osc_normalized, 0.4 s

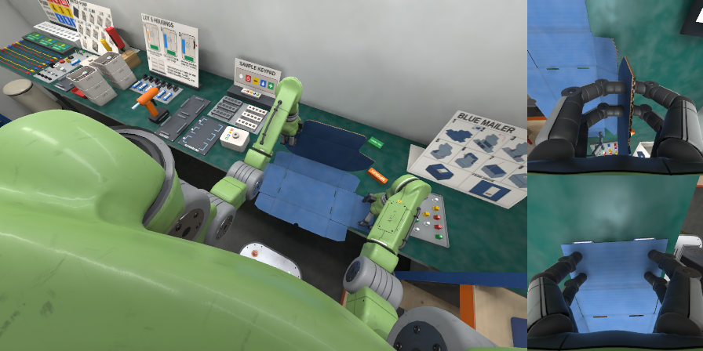R 481 -265 17, 0 0 -100, -100 -5 0, 93, tips 18 -54 147, 18 55 147, -18 54 147, -18 -54 147. L 575 151 153, 8 -13 -99, 100 5 7, 0, tips 18 20 130, 18 6 125, -18 6 126, -18 21 129. Base. Camera 88 31 760, 42 22 -88, 46 -89 0

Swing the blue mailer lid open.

[0.002, 0.000, -0.001, 0.000, 0.000, 0.000, -0.24, 0.000, 0.000, 0.000, 0.000, 0.000, 0.000, 0.000, 0.000, 0.000, 0.000, 0.000, 0.000, -0.181, -0.015, 0.026, 0.031, -0.088, 0.002, 1.00, 0.000, 0.000, 0.000, 0.000, 0.000, 0.000, 0.000, 0.000, 0.000, 0.000, 0.000, 0.000, 0.000, 0.000, 0.000]
